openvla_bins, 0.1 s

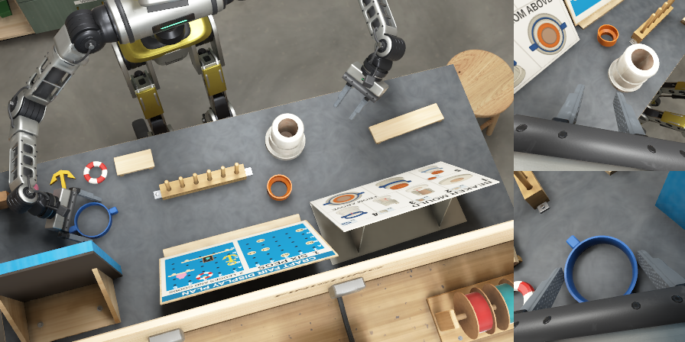R -464 137 1665, 67 31 67, -12 94 -31, 110. L 245 -171 1632, -47 70 54, -75 -64 18, 45. Base. Camera 1662, 4 -31 -95

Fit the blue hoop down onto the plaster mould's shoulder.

128 128 129 128 128 128 255 128 128 128 128 128 128 104 128 128 128
